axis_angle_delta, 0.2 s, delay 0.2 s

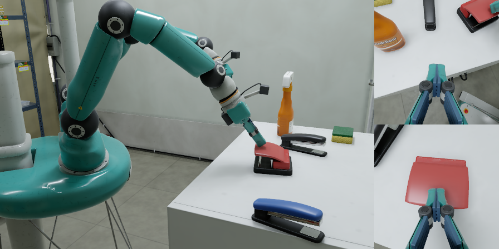R 536 -415 78, 52 -25 -82, -43 -90 0, 0. L 592 -163 144, 30 -61 -73, -90 -44 0, 0. Camera 32 -1241 421, 31 90 -29, 94 -33 -2

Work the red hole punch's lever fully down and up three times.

right position: 0.0 0.0 -1.7; rotation: 0.42 0.91 0.06 0.5
left position: 0.1 -0.1 -0.1; rotation: 0.42 0.91 -0.02 0.1
